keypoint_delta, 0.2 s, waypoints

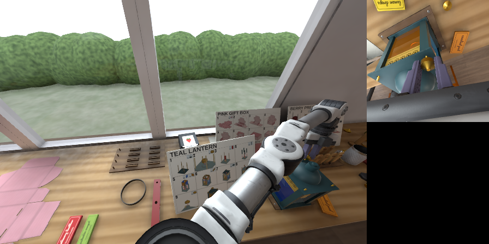R 570 472 338, -2 96 -29, 100 0 -10, 24. Base. Head -7 39. Camera 676, 0 63 78, 100 0 0

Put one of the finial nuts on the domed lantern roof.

R499504500525500499477500503 E499500
